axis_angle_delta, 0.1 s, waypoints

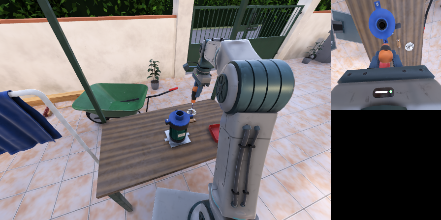R 570 57 379, 1 8 -100, 96 29 3, 32. Base. Head 7 42. Camera 6 160 750, 73 9 -67, 12 -99 0

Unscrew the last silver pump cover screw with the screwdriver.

position: 0.3 0.3 -0.2; rotation: -0.02 0.00 1.00 44.8; gripper: 2.2
base: 0.0 0.0 0.0
head: -0.1 0.0
